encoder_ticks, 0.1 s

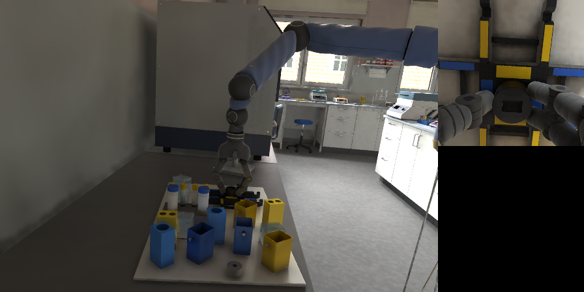R joints 98 35 -125 93 -60 5 -31, 805 -255 57, 0 0 -100, -100 3 0, 34, tips 0 -30 177, 15 27 178, -15 26 178. Torso joints 825. Base. Camera 922 786 463, -6 -97 -24, -100 4 7
3166,2443,631,3109,1369,2102,1699,34,0,-30,177,15,27,178,-15,26,178,825,0,0,2048

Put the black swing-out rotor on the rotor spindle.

3165,2443,631,3109,1369,2101,1699,16,0,-11,169,15,12,172,-15,13,173,825,0,0,2048
